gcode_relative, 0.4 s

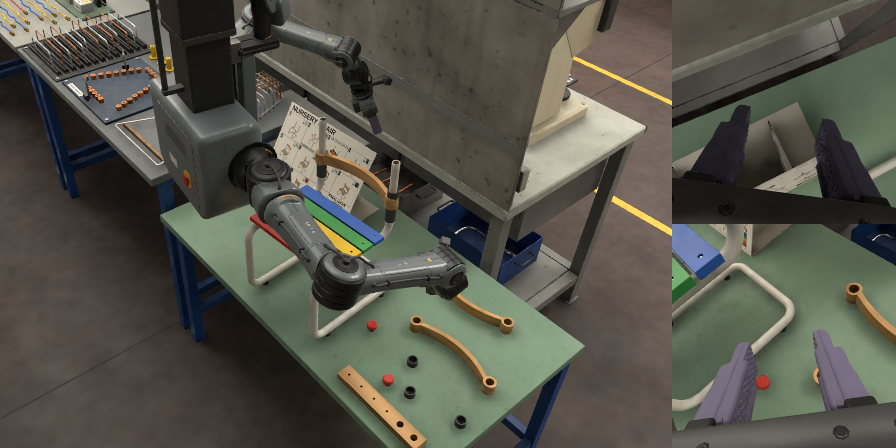R 379 -444 292, 26 75 -61, 92 -38 -8, 48. L 639 154 323, 33 -16 -93, -41 -91 1, 55. Base. Camera -540 -1407 1593, 42 63 -66, 85 -53 3

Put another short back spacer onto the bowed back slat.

T1 G91 G1 X-22.7 Y-39.2 Z-97.1 A-1.5 B-0.7 C2.8 S48.0
